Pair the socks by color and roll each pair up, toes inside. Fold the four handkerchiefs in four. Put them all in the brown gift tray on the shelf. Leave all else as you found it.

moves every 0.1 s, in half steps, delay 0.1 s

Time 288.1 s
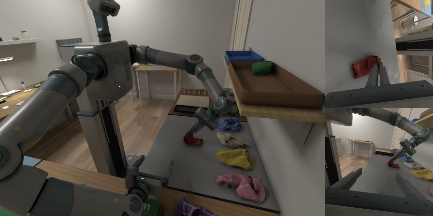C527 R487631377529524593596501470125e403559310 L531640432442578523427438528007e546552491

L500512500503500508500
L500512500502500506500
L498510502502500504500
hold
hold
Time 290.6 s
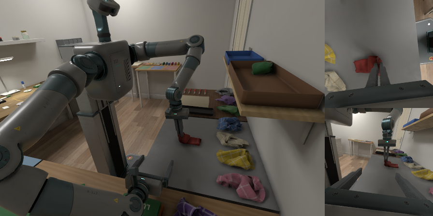C527 R487631377529524593596501470125e403559310 L520646436518598493409519536007e549528494

L492514503488500471500
L494514502490500475500
L496510500490500479500
L496508502493500484500
L498504502495500490500
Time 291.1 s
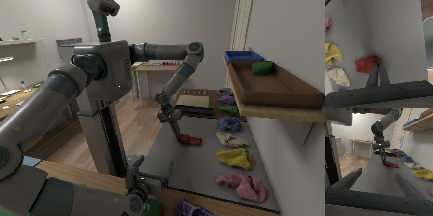C527 R487631377529524593596501470125e403559310 L518649436535593486414538534007e547536489

L498502502498500494500
hold
hold
hold
L498500504500500502503
L496500504502498506515
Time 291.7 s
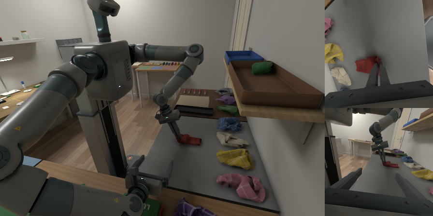C527 R487631377529524593596501470125e403559310 L518649436537592485415540533007e547537488

L492502507505498512500
L490502507507500516510e502486506
Re504500500 L488502507507500518500e503482508
L486500507507500518511
L486500507507500520500
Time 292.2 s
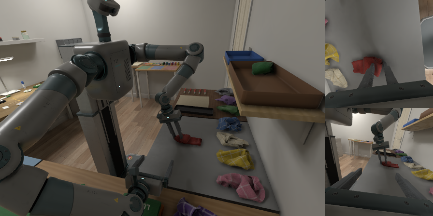C527 R487631377529524593596501470125e403559310 L517650437528595489411530534043e547534490

L486496507507500520506
L488492507507500518500
L490484505505500516500
L494472502503500512500
L498464502503500510500
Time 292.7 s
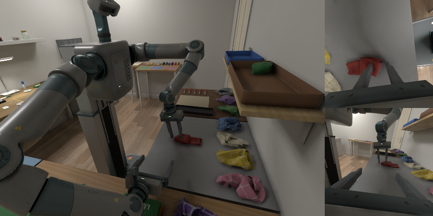C527 R487631377529524593596501470125e403559310 L514649438515599494408516536049e548530493

L500458502503500508500
L502460500503500508508e498460506
L508464497502500506500e498468506
L516472495502500506509e501474510
L526482492502500506500e503486514
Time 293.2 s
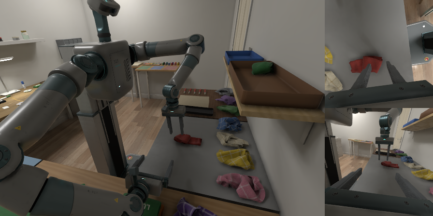C527 R487631377529524593596501470125e403559310 L515641437510599496407510536066e549523496

L535490489502500506510e503492512
L537496487
L537496487502500504504
L531496490
L524496492500498504500
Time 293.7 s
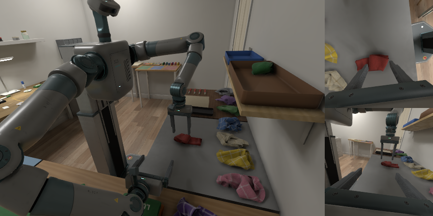C527 R487631377529524593596501470125e403559310 L523639434506600498407506536080e549522498

L514498497
hold
hold
hold
L498500502500504498500
L496500504500510498506
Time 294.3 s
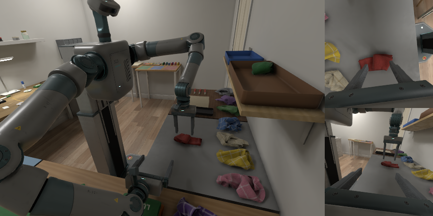C527 R487631377529524593596501470125e403559310 L526639433504600498407505536080e549522499

L494502506498520496500
L493504509498528496504
L493508509498532496500
L492510507498530496500
L492514507498524496500
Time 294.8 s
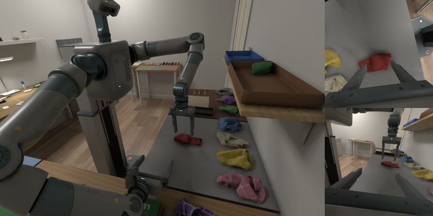C527 R487631377529524593596501470125e403559310 L525640434506600497413507549090e550522499

L494516504498516496500e500508494
L498520504e499512492
L498522502e499514492
L500522502
L498522502
